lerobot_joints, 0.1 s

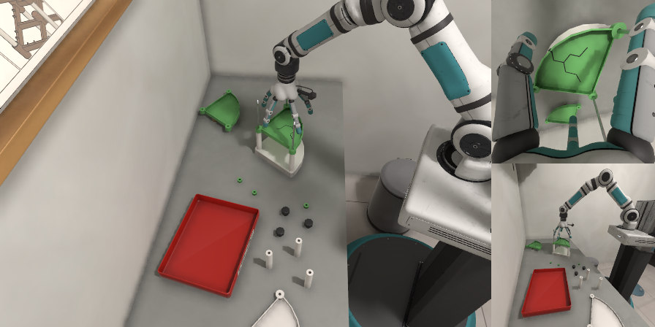R joints 12 40 94 0 46 -42, 622 -121 213, 0 0 -100, 87 50 0, 158, tips 0 -90 147, 111 -36 131, 53 72 147, -53 72 147, -111 -36 131. Torso joints 706. Base. Camera 233 787 1110, 34 -54 -77, -88 -48 -5
{"j1.pos": 12.1, "j2.pos": 39.9, "j3.pos": 94.2, "j4.pos": -0.1, "j5.pos": 45.9, "j6.pos": -42.1, "grip.pos": 100, "thumb_x.pos": 0.0, "thumb_y.pos": -90.1, "thumb_z.pos": 146.8, "index_x.pos": 111.3, "index_y.pos": -36.2, "index_z.pos": 130.6, "middle_x.pos": 52.7, "middle_y.pos": 72.3, "middle_z.pos": 147.0, "ring_x.pos": -52.7, "ring_y.pos": 72.4, "ring_z.pos": 147.0, "little_x.pos": -111.2, "little_y.pos": -36.2, "little_z.pos": 130.7, "t1.pos": 706.0, "forward.pos": 0.0, "left.pos": 0.0, "turn_left.pos": 0.0}

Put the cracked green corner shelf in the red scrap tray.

{"j1.pos": 12.1, "j2.pos": 43.8, "j3.pos": 94.2, "j4.pos": -0.2, "j5.pos": 41.9, "j6.pos": -42.1, "grip.pos": 100, "thumb_x.pos": 0.0, "thumb_y.pos": -90.5, "thumb_z.pos": 146.5, "index_x.pos": 113.2, "index_y.pos": -36.8, "index_z.pos": 128.7, "middle_x.pos": 53.0, "middle_y.pos": 72.5, "middle_z.pos": 146.8, "ring_x.pos": -53.0, "ring_y.pos": 72.6, "ring_z.pos": 146.8, "little_x.pos": -112.9, "little_y.pos": -36.8, "little_z.pos": 129.0, "t1.pos": 706.1, "forward.pos": -0.1, "left.pos": 0.1, "turn_left.pos": 0.0}
